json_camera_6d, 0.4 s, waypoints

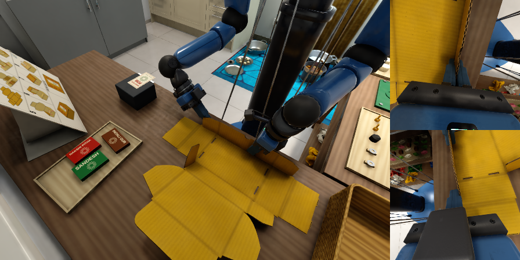R 44 -42 680, 58 77 25, -60 62 -51, 0. L 195 64 617, -23 48 85, 60 -62 51, 7. Base. Camera 1308, 2 -63 -78
{"right": {"position": [0.044, -0.042, 0.680], "rotation": [0.551, -0.150, -0.821, -0.597, 0.617, -0.513], "gripper": 0.000}, "left": {"position": [0.195, 0.064, 0.617], "rotation": [-0.768, -0.624, 0.144, 0.597, -0.616, 0.514], "gripper": 0.007}, "base": [0.000, 0.000, 0.000]}

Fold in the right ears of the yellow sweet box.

{"right": {"position": [0.031, -0.005, 0.651], "rotation": [0.552, -0.146, -0.821, -0.598, 0.617, -0.511], "gripper": 0.000}, "left": {"position": [0.195, 0.068, 0.621], "rotation": [-0.769, -0.622, 0.145, 0.597, -0.619, 0.511], "gripper": 0.001}, "base": [0.000, 0.000, 0.000]}
